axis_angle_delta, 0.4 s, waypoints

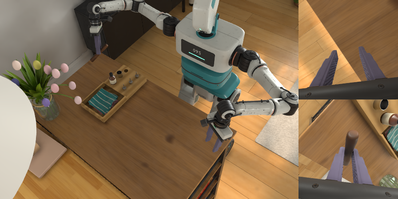R 352 -566 1074, 33 19 -93, 73 57 37, 18. L 480 312 1063, 15 -8 -99, -43 -90 0, 51. Base. Camera 1119 608 2344, -42 -44 -80, -63 77 -9

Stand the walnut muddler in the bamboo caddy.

right position: -1.2 4.9 1.6; rotation: 0.66 0.45 -0.60 26.3; gripper: 0.0
